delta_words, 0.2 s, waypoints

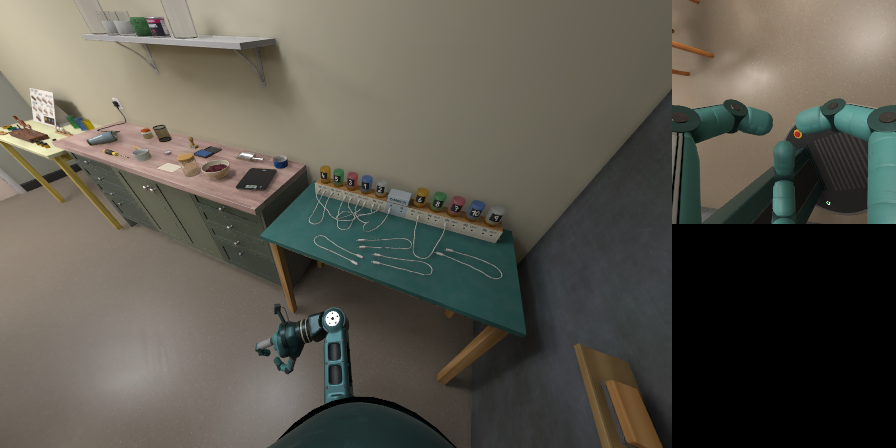R -192 756 238, -58 81 -10, 80 59 13, 23, tips 0 -19 136, 17 10 137, -17 10 137. Base. Head 17 43. Camera 801, 0 68 73, 100 0 0

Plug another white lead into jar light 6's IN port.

R left 1 tipaway 0 close 1t500499500i500500500m500500500 B473501450 E499500
